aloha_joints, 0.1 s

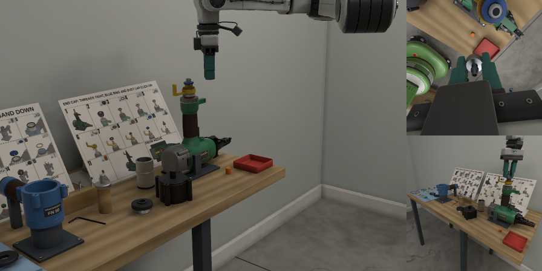R joints 42 90 -86 112 91 -93 10, 841 55 326, 0 0 -100, 86 -50 0, 25. Torso joints 486. Camera -342 912 555, 79 -55 -28, -58 -81 -3
[0.728, 1.572, -1.509, 1.951, 1.590, -1.625, 0.180, 0.27, 0.486]

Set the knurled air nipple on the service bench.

[0.786, 1.517, -1.571, 2.034, 1.524, -1.599, 0.361, 0.00, 0.486]
